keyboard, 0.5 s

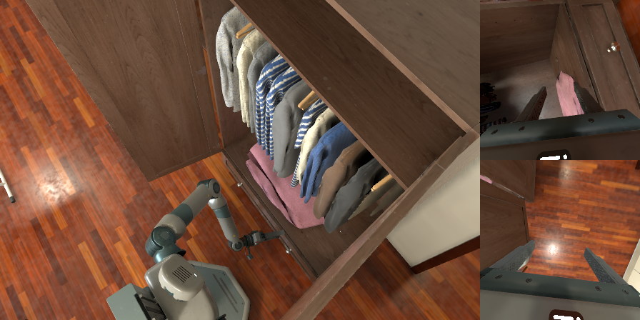R 419 1619 -130, 0 100 0, 56 0 -83, 128. L 143 2190 534, 92 29 26, -30 95 0, 70. Camera 2599, -3 91 41, 100 3 0

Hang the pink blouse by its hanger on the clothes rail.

L> d85 r2 w52 k1 q1 l1
